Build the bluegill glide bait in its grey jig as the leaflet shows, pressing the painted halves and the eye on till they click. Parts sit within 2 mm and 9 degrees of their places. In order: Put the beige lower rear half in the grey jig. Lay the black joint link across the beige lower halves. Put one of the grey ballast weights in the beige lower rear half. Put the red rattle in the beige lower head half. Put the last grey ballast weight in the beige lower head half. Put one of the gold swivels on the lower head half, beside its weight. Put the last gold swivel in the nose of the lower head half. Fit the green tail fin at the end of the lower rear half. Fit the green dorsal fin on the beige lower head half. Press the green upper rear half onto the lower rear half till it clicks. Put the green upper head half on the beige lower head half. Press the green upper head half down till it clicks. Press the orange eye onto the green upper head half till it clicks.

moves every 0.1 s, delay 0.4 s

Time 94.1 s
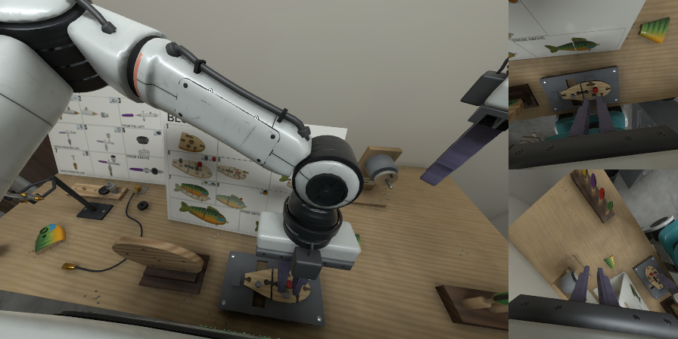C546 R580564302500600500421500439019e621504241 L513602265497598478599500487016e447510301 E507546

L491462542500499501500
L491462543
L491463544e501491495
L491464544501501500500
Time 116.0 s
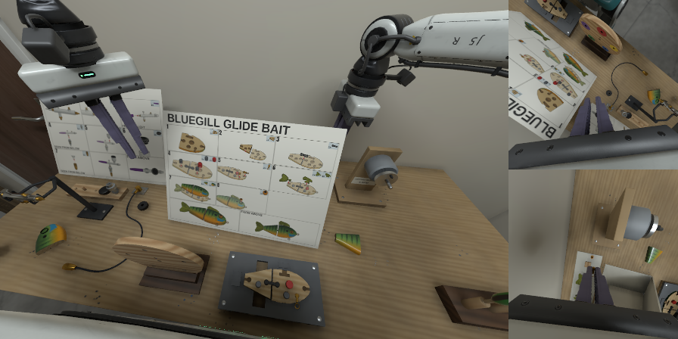C546 R552585346496600505492505400007e593512279 L433565319500600500421500439013e378507268 E507546

R501497465498468498500
R498501463498469498500
R495503463499470498500
R492505463499471498500
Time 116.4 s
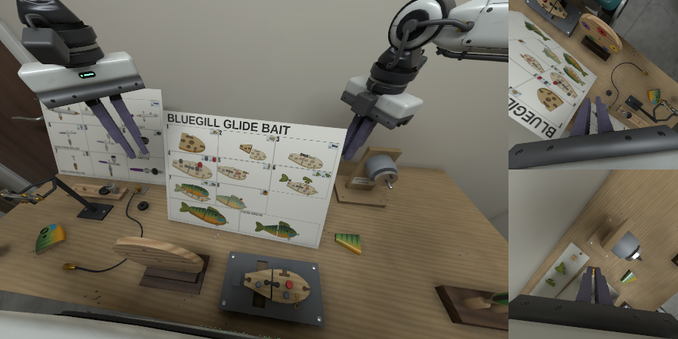C546 R557579333499600504548504412007e602509271 L433565319500600500421500439013e378507268 E507546

R490507463498471498500
R488509464498470498500e505501494
R486510466498470499500e503500496
R485510468498470499500e500501500
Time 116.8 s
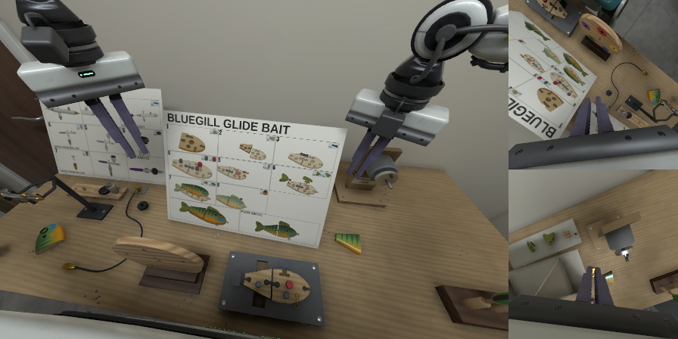C546 R556579317501600503583501444007e610509264 L433565319500600500421500439013e378507268 E507546

R483511469498469499500
R481512470497469498500
R480512471497469498500
R480513473498469499500e489500512
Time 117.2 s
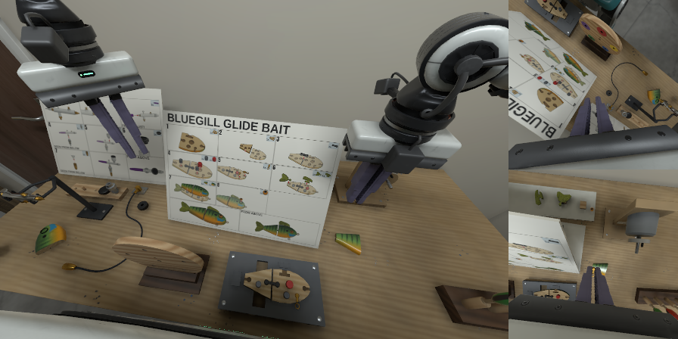C546 R550583301502600502599498487007e613510261 L433565319500600500421500439013e379507268 E507546

R479514474498470500500e487501514
R478514474497470499500e483501518
R477514475497469499500e479500520
R476515476497469500500
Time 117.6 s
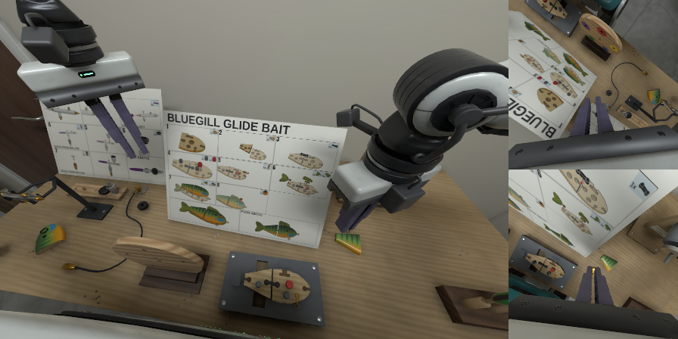C546 R542588288505600501594495535007e611511264 L433565319500600500421500439013e379507268 E507546

R477516476497469500500
R477517476497470499500
R478518478497471499500
R482517481497476500500e472507517
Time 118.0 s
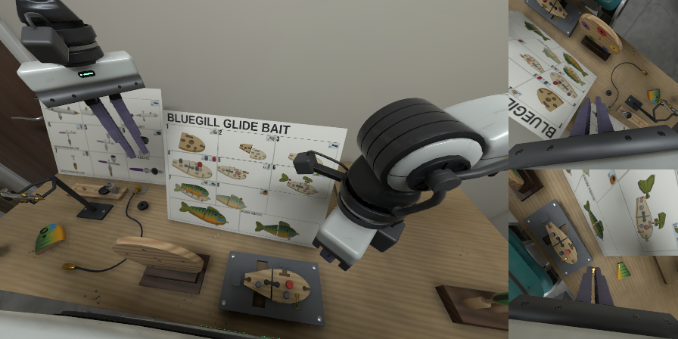C546 R533595276506600500567496574007e603511272 L433565319500600500421500439013e379507268 E507546

R487514486498483501500
R492512492499489500500
R495510495499494500500
R497506498
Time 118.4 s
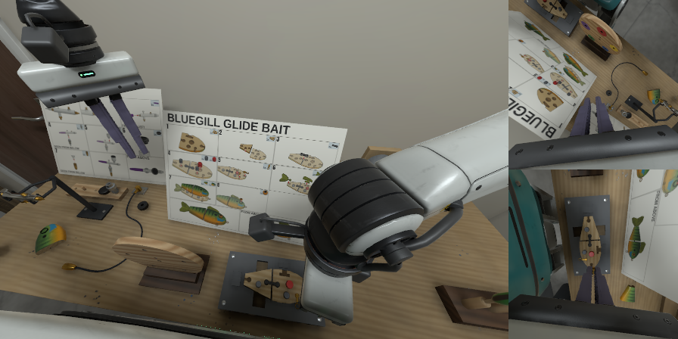C546 R523603266509600499527499596007e589514282 L433565319500600500421500439013e379507268 E507546

R499503499500499500500
R500502500
hold
hold
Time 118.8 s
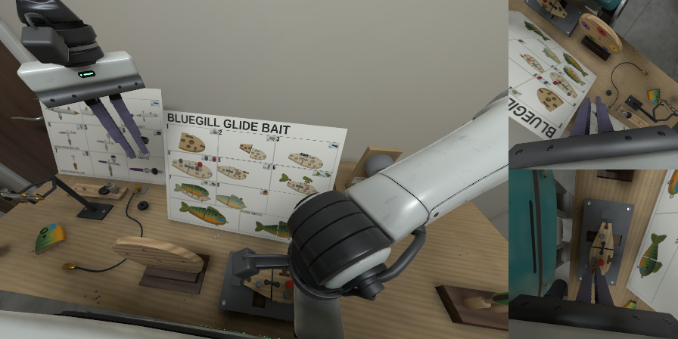C546 R519607262509600498513501599007e582517287 L433565319500600500421500439013e379507268 E507546

hold
hold
R505501502
R509502504500500499500
R510502504
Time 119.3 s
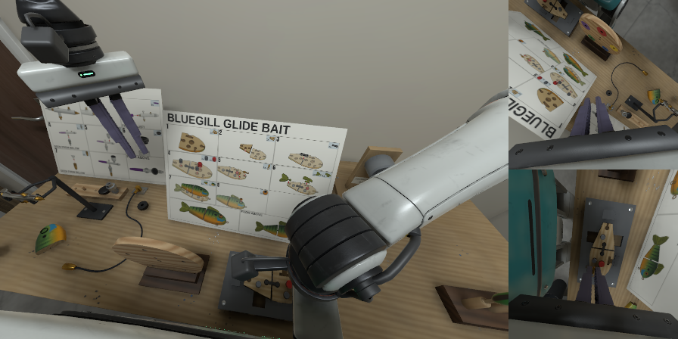C546 R519608262509600498512501599007e581518287 L433565319500600500421500439013e379507268 E507546

R509501505500500498500
R509502505500499498500
R509502505499499498500
R506503503499500496500
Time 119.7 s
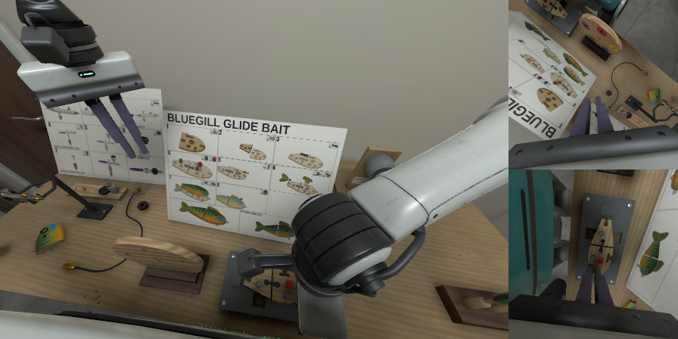C546 R522609264509600498512501599007e583518286 L433565319500600500421500439013e378507268 E507546

R502504501500500494500
R499504500500500493500 L499500500
R499503500499500493500
R500502500
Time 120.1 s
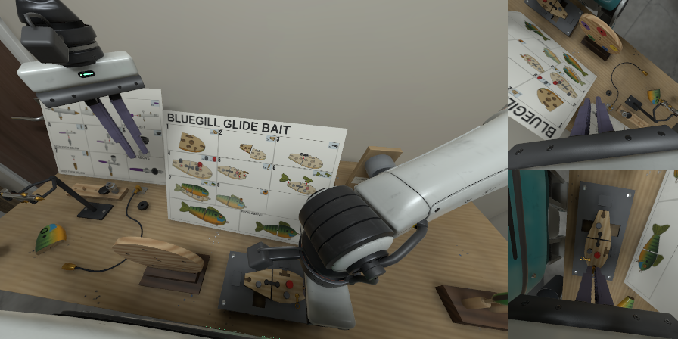C546 R526609266512599497511501599007e586519285 L433565319500600500421500439013e378507268 E507546

R499501500
R499501500500500501500
R498501500501500503500
R499501500501500505500
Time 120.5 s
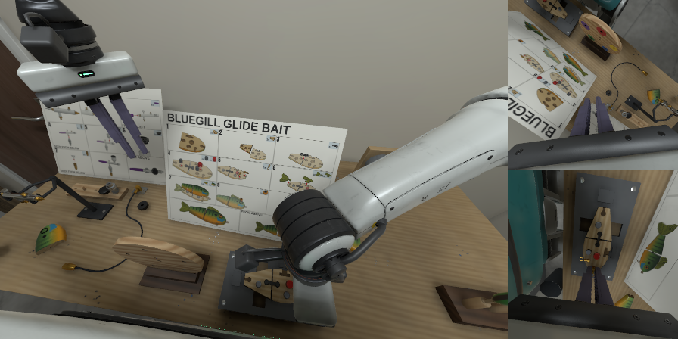C546 R526611266522597497511501599007e579519288 L433565319500600500421500439013e379507268 E507546

R500501500501500508500
R501501500501500508500
R501500500501500507500
R500500500
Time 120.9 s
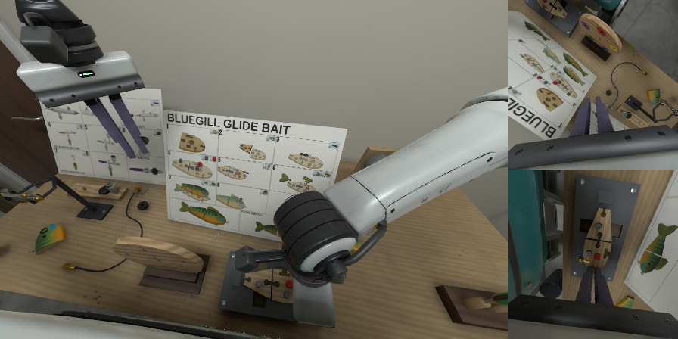C546 R525611266519598498511500599007e579519288 L433565319500600500421500439013e379507268 E507546

hold
hold
hold
hold
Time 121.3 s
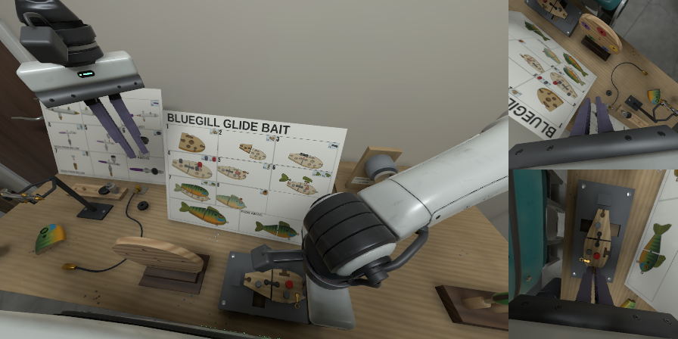C546 R525612266509600499511500599007e588520285 L433565319500600500421500439013e378507268 E507546

R500500500500500500510
R500500500500500500506
hold
hold
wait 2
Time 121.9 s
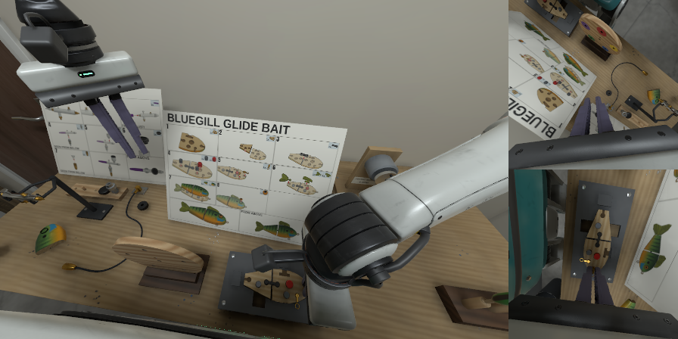C546 R525612266509600499511500599007e588521285 L433565319500600500421500439013e378507268 E507546

hold
hold
R501497500
R501494500
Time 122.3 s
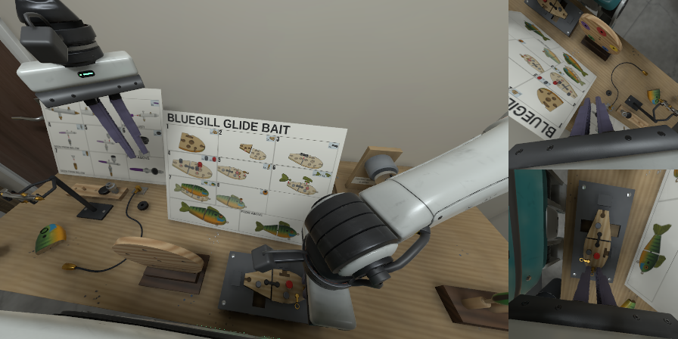C546 R525612266509600499511500599013e588521285 L433565319500600500421500439013e379507268 E507546

R500490500e502492497
R500486501500500500505e503489495
R502480504500502500500e508486491
R506474509500505500500
R512470519500510500500
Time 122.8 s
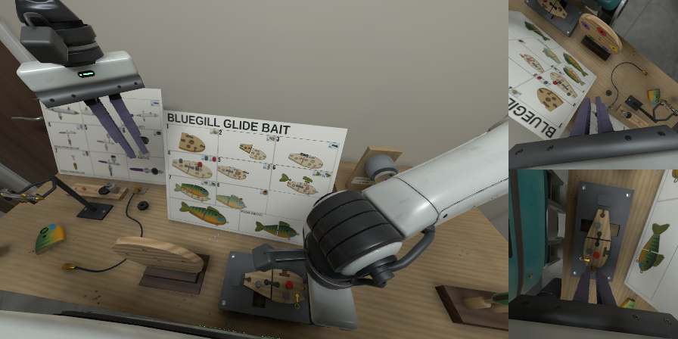C546 R525611266509600499511500599013e589520284 L433565319500600500421500439013e379507268 E507546

R518470529500514500500
R522474534500517500500
R523479536501519500500
R524482537501519499500e516497485
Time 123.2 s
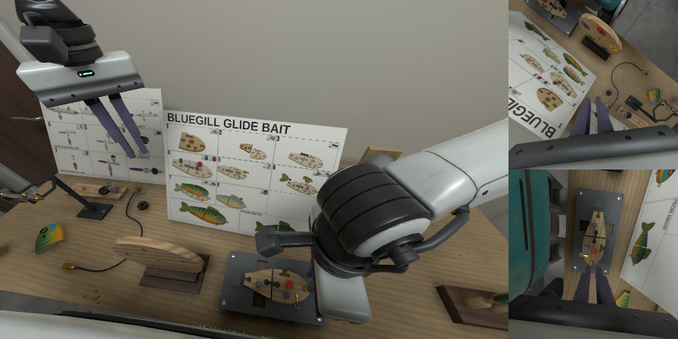C546 R527601268508600499515500599019e592514281 L433565319500600500421500439013e379507268 E507546

R524484538501519499500e511497488
R524485539501519499500e508497491
R524487539501519499500
R524487540501519499500
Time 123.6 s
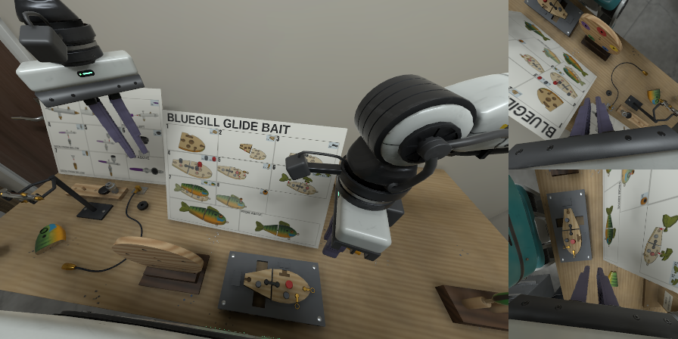C546 R535590282507600497539500592018e604513272 L433565319500600500421500439013e378507268 E507546

R523488540501519499500
R522488541501519499500
R520489542501519499500e491497507
R515494543501520499500e485496512
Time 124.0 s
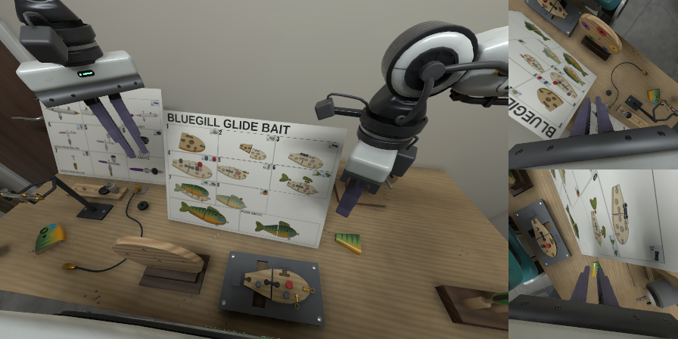C546 R546583299506600495564499577018e608512268 L433565319500600500421500439013e378507268 E507546

R507499544502520499500
R494507541501521498500
R483515537501521498500
R474520533501521498500
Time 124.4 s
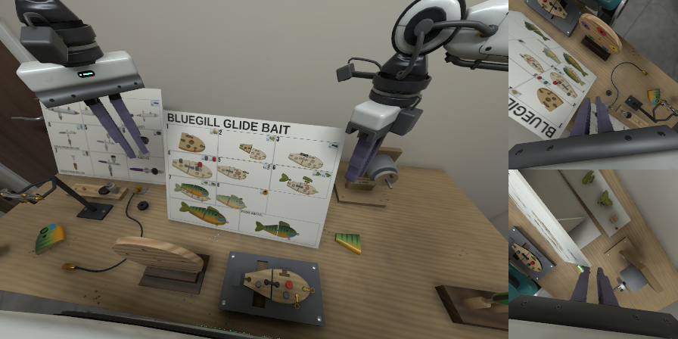C546 R555578315506600494582499558018e606512270 L433565319500600500421500439013e378507268 E507546

R469522529502521499500
R465524526502520499500
R464525524501519499500
R464527524501519499500
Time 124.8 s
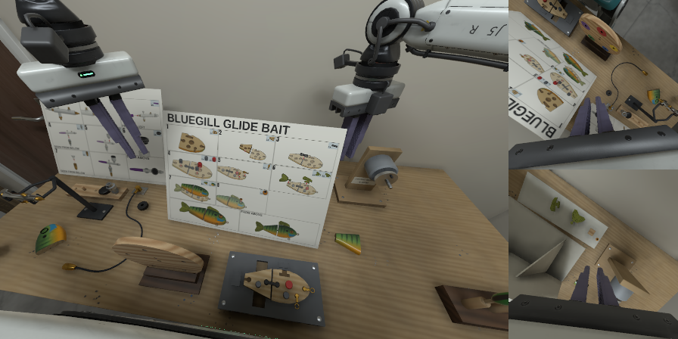C546 R554580335505600492597497525018e594514279 L433565319500600500421500439013e378507268 E507546

R466527522501518499500
R473524517501514499500
R480520513501510499500
R487516509501507500500
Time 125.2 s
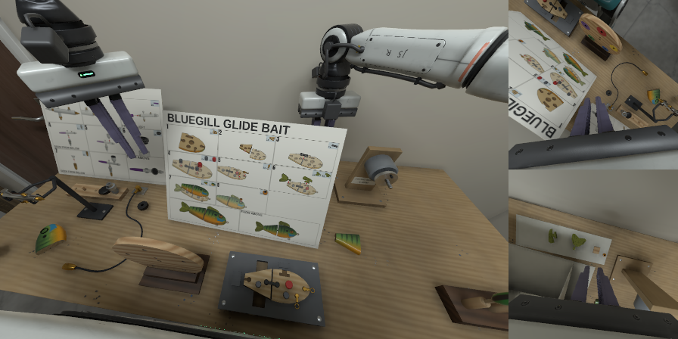C546 R540590347504600491600495494018e577520289 L433565319500600500421500439013e378507268 E507546

R492512505501504500500
R497507502
R499504501
hold
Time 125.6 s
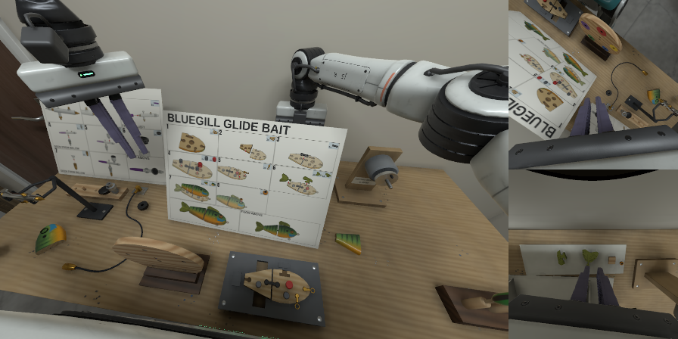C546 R529600354504599490596494472018e559530294 L433565319500600500421500439013e379507268 E507546

hold
hold
R500503498
R499507496
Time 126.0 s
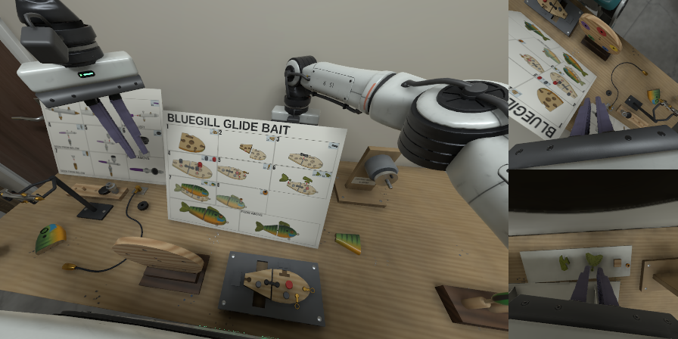C546 R527604356503600491595494468018e556532294 L433565319500600500421500439013e379507268 E507546

R500510496499499500500
R500511497
R500511498
R500510499
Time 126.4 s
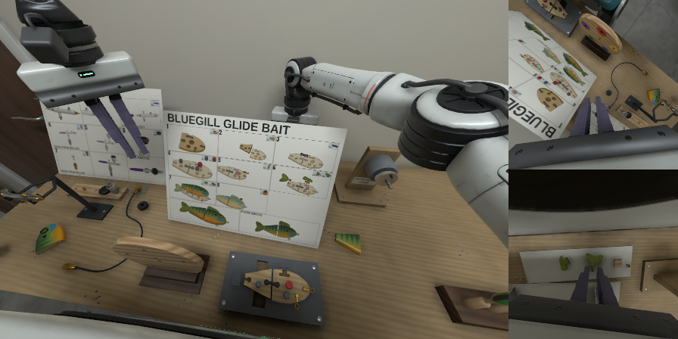C546 R526605356503600491595494469018e557532294 L433565319500600500421500439013e379507268 E507546

R500509500
R500507500
R500505500
hold
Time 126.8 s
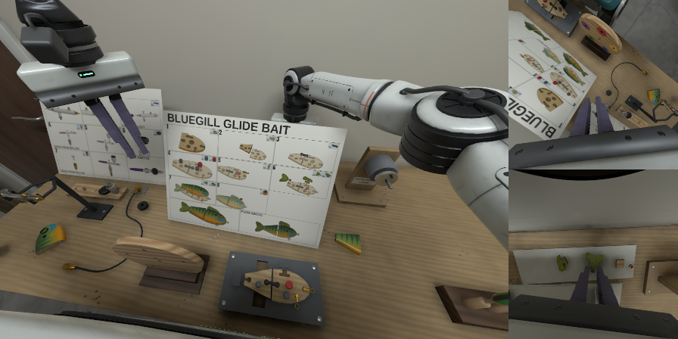C546 R526609354504599490595494470018e558534294 L433565319500600500421500439013e379507268 E507546

R500501500
R500500501501500500489
hold
R500500500500500500500
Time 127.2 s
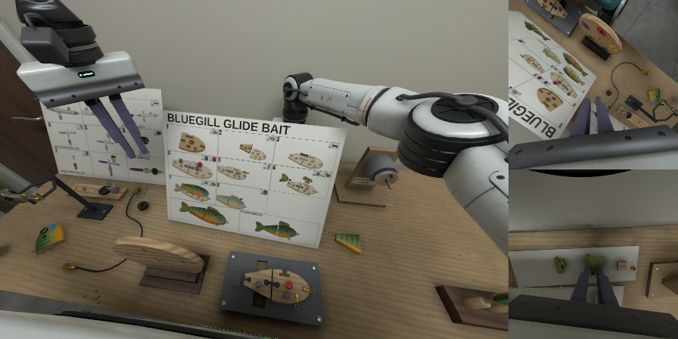C546 R526613354504599490595494470018e558536294 L433565319500600500421500439013e379507268 E507546

hold
hold
hold
R499500500500500500497
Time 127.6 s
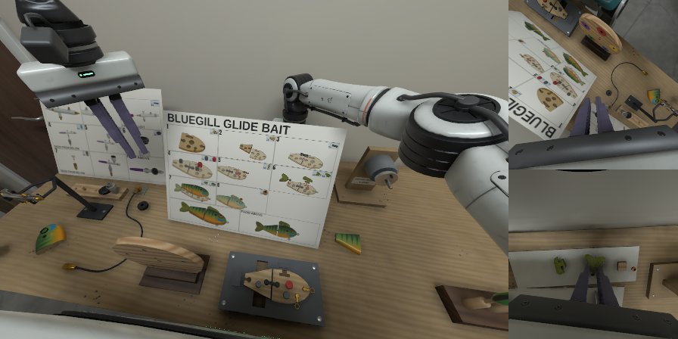C546 R526613354504600491595494469018e558536294 L433565319500600500421500439013e378507268 E507546

hold
hold
R500500500500500500508
hold
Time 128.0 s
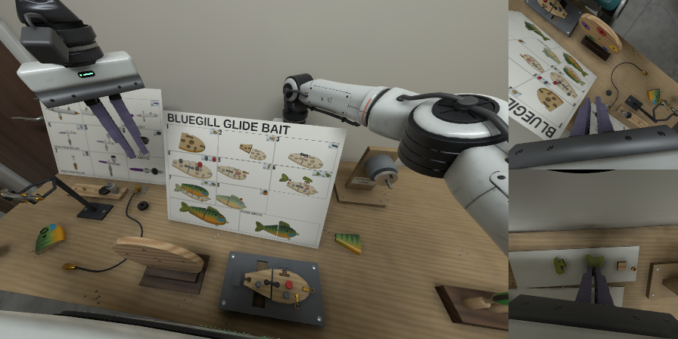C546 R526613354504600491595494469007e558536294 L433565319500600500421500439013e378507268 E507546

hold
hold
hold
hold
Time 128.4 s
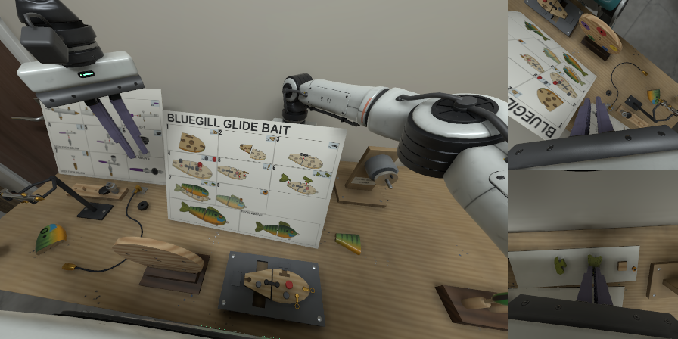C546 R526613354504600491595494469005e558536294 L433565319500600500421500439013e378507268 E507546

R501497500
R501493500
R500489500
R499485500
R500477499
R500468499
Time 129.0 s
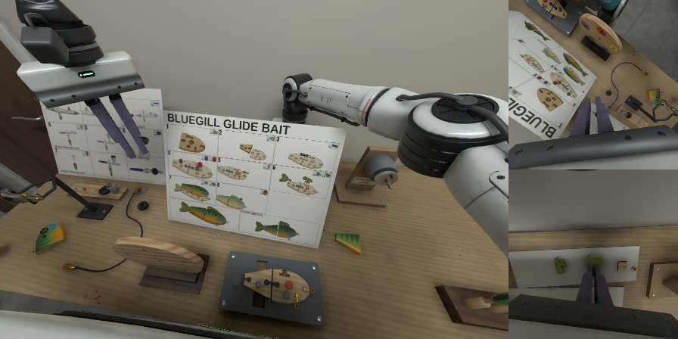C546 R526612354504599491595494469006e558536294 L433565319500600500421500439013e378507268 E507546

R500457499500499501500
R499448498500498501500
R499444496499497500500e491472493
R498444494499496501500e489472492
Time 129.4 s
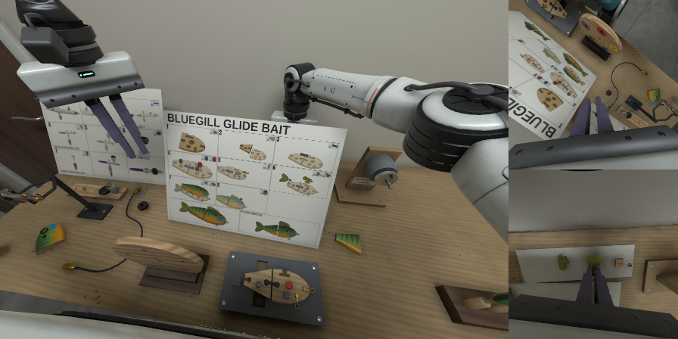C546 R526605354504600491595494469006e559532294 L433565319500600500421500439013e379507268 E507546

R497446492500494501500e493475491
R497448489500491502500
R495450486500488503500
R493454481501485504500
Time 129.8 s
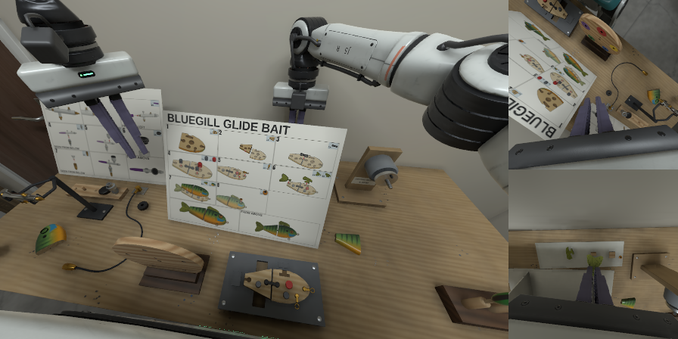C546 R526584353503600491596495472006e557522292 L433565319500600500421500439013e378507268 E507546

R492462476502481504500
R491470471502478505500
R489480468502475506500
R487488466502474506500
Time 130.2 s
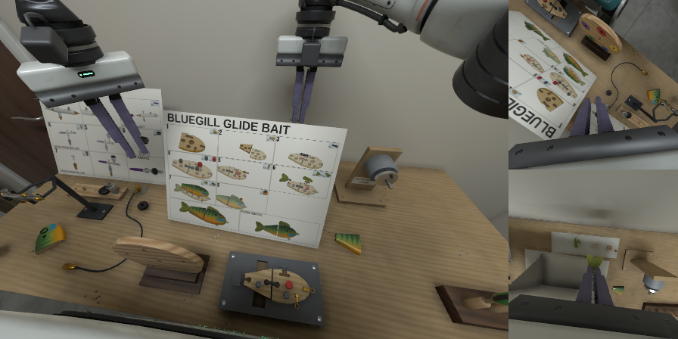C546 R524560349501600492599498485006e555510288 L433565319500600500421500439013e378507268 E507546

R486496464502474505500
R484501464503474505500e526496490
R483508464503476505500
R481515464503478505500
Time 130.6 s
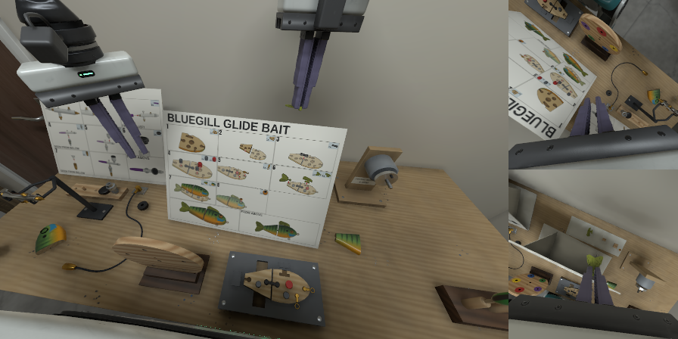C546 R521547338497600495599504514006e567501283 L433565319500600500421500439013e378507268 E507546

R480523465503479504500
R481529466503481503500
R482532466503483503500e511510501
R483533466503484503500e509509501
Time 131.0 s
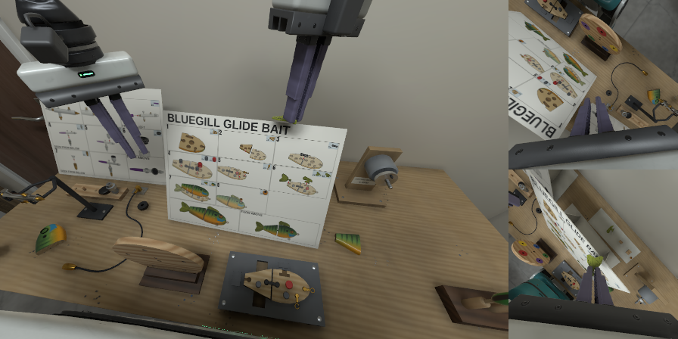C546 R514546322491600498585509551006e579500279 L433565319500600500421500439013e378507268 E507546

R485533466503484503500e507511503
R486534466503484503500e506512504
R487535466504484503500
R488536466504484502500
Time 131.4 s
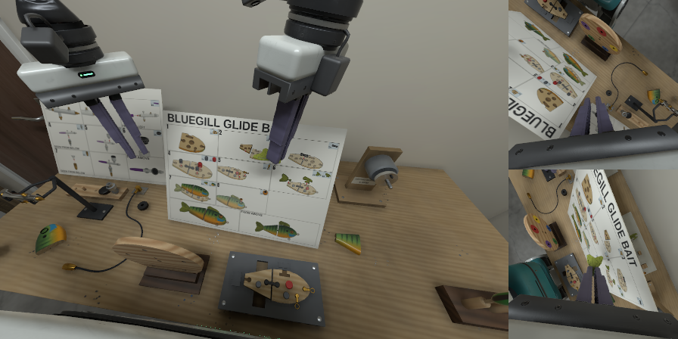C546 R505558305485599500563509577006e585504279 L433565319500600500421500439013e378507268 E507546

R489537467504485502500
R489538469504486502500
R490541471503487502500e489512510
R491543474503489502500
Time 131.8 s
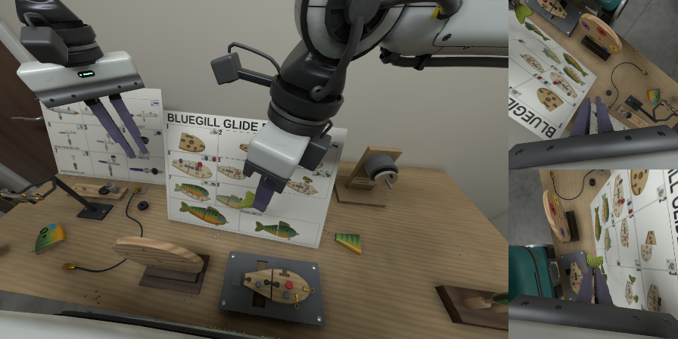C546 R499574290481598502541506591006e587508281 L433565319500600500421500439013e378507268 E507546

R494538482502492501500
R497530489501495501500
R499522495
R499515498501499500500
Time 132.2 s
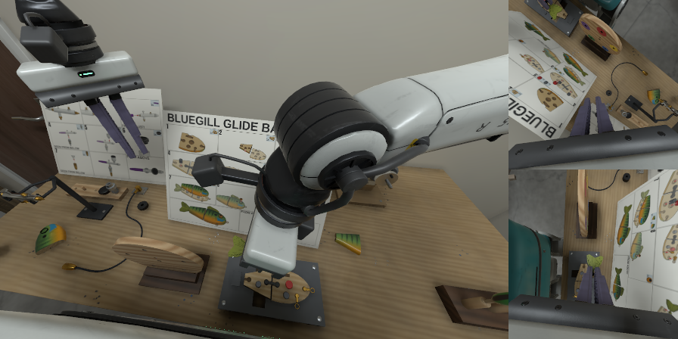C546 R494591276478597503520501598006e583514285 L433565319500600500421500439013e378507268 E507546

R500508499
R500504500
hold
hold
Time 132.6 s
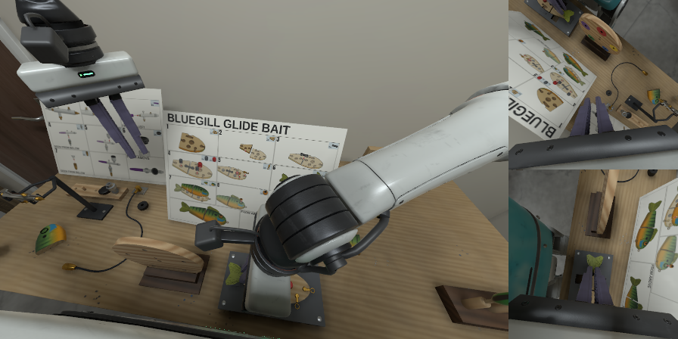C546 R493605270476597504512499599006e578520289 L433565319500600500421500439013e378507268 E507546

R500500500
hold
hold
R500502500
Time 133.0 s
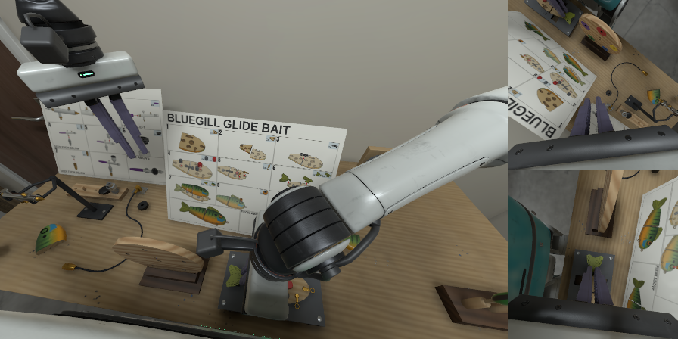C546 R492608270476597504512499599006e577522289 L433565319500600500421500439013e379507268 E507546

R499504500
R499505500
R500505500
R500504500
R500502500
R500501500
R500501500
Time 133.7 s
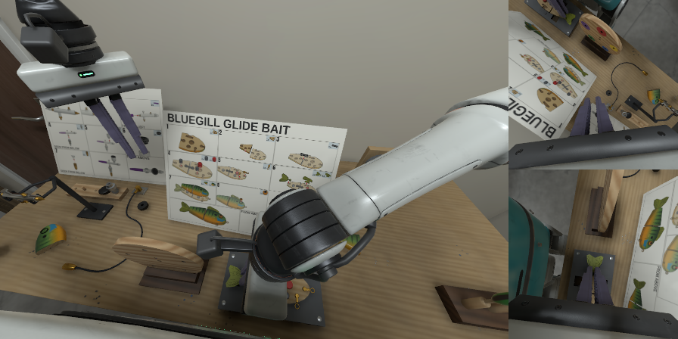C546 R492609270476597504511499599006e577523290 L433565319500600500421500439013e378507268 E507546

R500501500
R500502500
R500502500
R500502500
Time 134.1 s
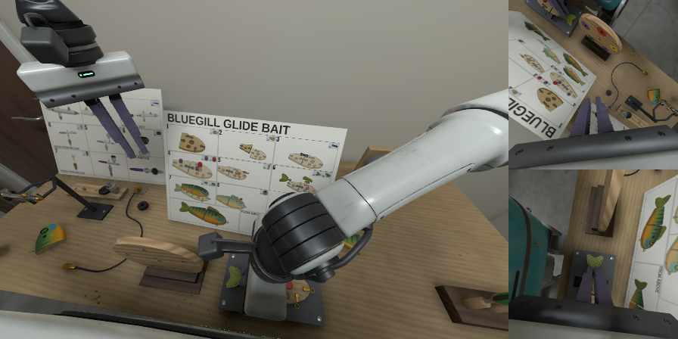C546 R492610270476597504512499599006e577523290 L433565319500600500421500439013e379507268 E507546

hold
hold
hold
R500500500501500500510
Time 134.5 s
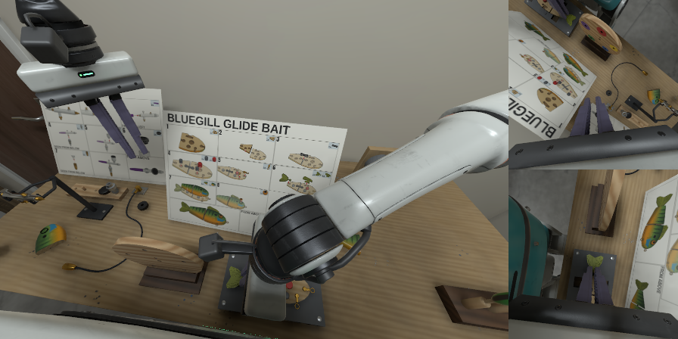C546 R492611270476597504512499599006e576524290 L433565319500600500421500439013e378507268 E507546

R500500500501500500507
R501500500500500500500
hold
R500500500
hold
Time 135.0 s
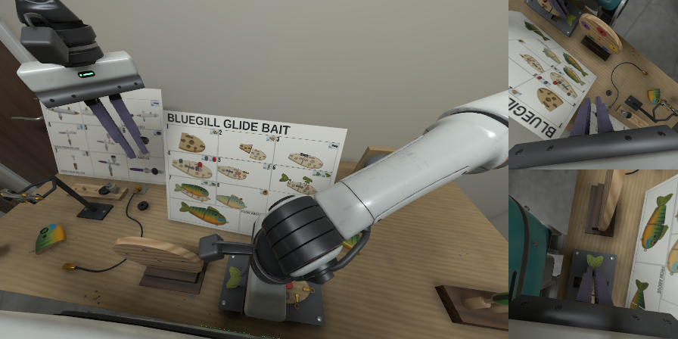C546 R492611270476597505512498599006e576524290 L433565319500600500421500439013e378507268 E507546

hold
hold
hold
hold
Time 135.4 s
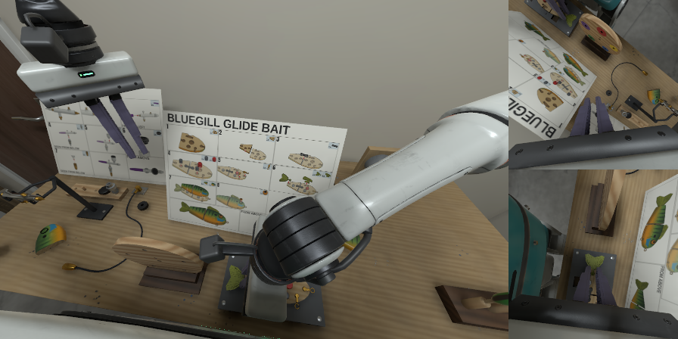C546 R492611270476597505512498599013e576524290 L433565319500600500421500439013e378507268 E507546

R500497500 L507492503500499500518
R500494500 L516484508500497500500e515485507
R501490500 L528476514500495500500e527477514
R501487500 L536471519501492500500e536474519
R506481502499503500500 L541474522501488501500e542476520
R513477505498507499500 L542478524501485501500e545480520
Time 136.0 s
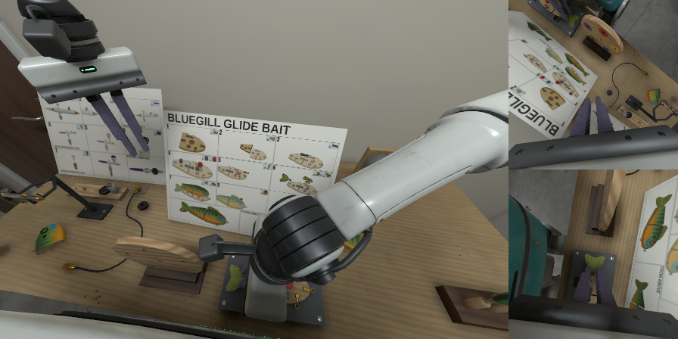C546 R492611270476597505512498599013e577524290 L434564319500600500421500438013e380506269 E507546

R524477509497512499500 L542482525502484500500e547484519
R533479512496516498500e537488480 L542485526502483500500e548488517
R538482514495519498500e538491477 L543492526502482500500e549493517
R539484514495520498500 L543499525502481500500e549499517
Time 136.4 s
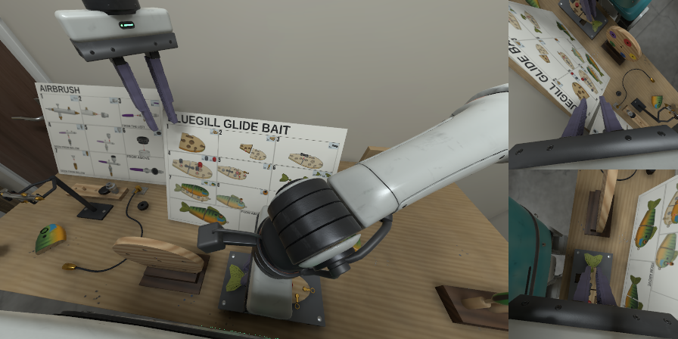C546 R494603270476597505515499599013e579520288 L451551328499600500432499427031e395495277 E507546

R539484514495520497500 L542508525502481500500e548505516
R539484514495519497500 L541515524503481501500e547509515
R539484514496519497500 L539522523503481501500e545514513
R539485514497520497500 L538527521503482500500e542518512
